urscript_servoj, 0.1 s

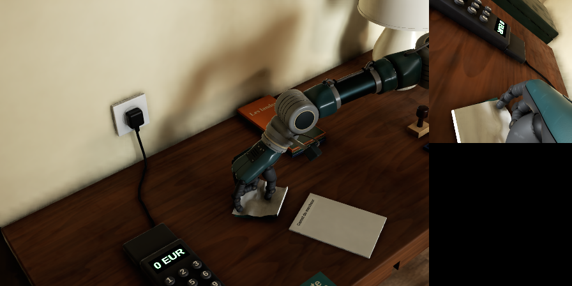R joints 93 48 -102 78 95 -44 -3, 674 -204 915, 1 0 -100, 85 52 1, 33, tips 14 11 124, 21 81 125, 5 36 70, -9 34 66, -19 34 60. Torso joints 648. Camera 579 653 1758, 15 -77 -62, -99 -15 -6
servoj([1.6246, 0.8381, -1.7740, 1.3571, 1.6595, -0.7621, -0.0499])
rq_move(168)
set_thumb([0.014, 0.011, 0.124])
set_index([0.021, 0.081, 0.125])
set_middle([0.005, 0.036, 0.070])
set_ring([-0.009, 0.034, 0.066])
set_little([-0.019, 0.034, 0.060])
set_torso([0.648])

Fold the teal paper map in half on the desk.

servoj([1.6261, 0.8431, -1.7712, 1.3641, 1.6573, -0.7646, -0.0476])
rq_move(170)
set_thumb([0.015, 0.012, 0.124])
set_ring([-0.009, 0.033, 0.066])
